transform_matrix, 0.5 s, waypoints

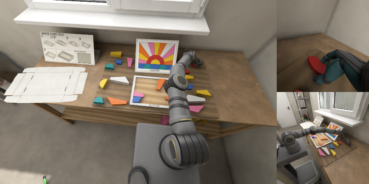R 700 -210 24, 41 -3 -91, 9 -99 7, 46, tips 13 10 104, 18 68 105, 3 69 105. Base. Camera 7 165 692, 51 5 -86, 10 -100 0
matrix: 0.909 0.087 0.407 0.700 0.109 -0.994 -0.030 -0.210 0.402 0.071 -0.913 0.024; gripper: 0.046; thumb: 0.013 0.010 0.104; index: 0.018 0.068 0.105; middle: 0.003 0.069 0.105
base: 0.000 0.000 0.000

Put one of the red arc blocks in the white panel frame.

matrix: 0.909 0.087 0.408 0.701 0.109 -0.994 -0.029 -0.210 0.402 0.071 -0.913 0.024; gripper: 0.032; thumb: 0.013 0.018 0.104; index: 0.018 0.060 0.105; middle: 0.003 0.060 0.105
base: 0.000 0.000 0.001
